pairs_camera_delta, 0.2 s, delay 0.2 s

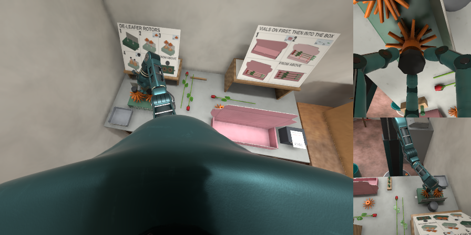R -187 -184 810, 1 38 93, 91 -38 15, 42, tips 0 -30 152, 25 14 152, -25 15 152. Base. Camera 863, 0 -38 -93

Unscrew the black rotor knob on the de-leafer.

position x=-1 y=+0 z=+0 rotation rx=+0.4 ry=+19.4 rz=+48.2 grip=+4 thumb thumb_x=+0 thumb_y=+0 thumb_z=+0 index index_x=+2 index_y=+1 index_z=+0 middle middle_x=-1 middle_y=+1 middle_z=+0 | base forward=+0 left=+0 turn_left=+0.0
